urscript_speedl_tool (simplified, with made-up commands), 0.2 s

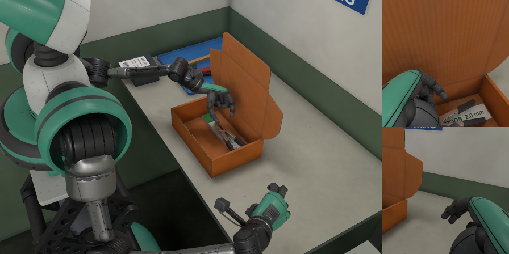R 176 816 597, -3 74 67, 76 -42 50, 66, tips 15 6 124, 24 87 126, 6 88 125, -10 40 66, -22 39 60. L 104 843 961, 28 82 -50, -88 1 -47, 27, tips 16 -17 124, 15 -76 125, 6 -43 70, -10 -41 60, -21 -39 55. Base. Camera 957, -1 68 73, 100 1 0

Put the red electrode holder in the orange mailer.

right: speedl(in_tool([0.000, 0.000, 0.000, 0.00, 0.00, 0.00]), a=5)
right: rq_move(78)
right: set_thumb([0.000, 0.000, 0.000])
right: set_index([0.000, 0.000, 0.000])
right: set_middle([0.000, 0.000, 0.000])
right: set_ring([0.000, 0.000, 0.000])
right: set_little([0.000, 0.000, 0.000])
left: speedl(in_tool([0.042, 0.042, -0.060, 0.00, 0.00, 0.00]), a=5)
left: rq_move(180)
left: set_thumb([0.000, 0.000, 0.000])
left: set_index([0.000, 0.000, 0.000])
left: set_middle([0.000, -0.002, 0.008])
left: set_ring([0.001, 0.000, 0.024])
left: set_little([0.000, 0.000, 0.000])
set_base([0.000, 0.000, 0.00])
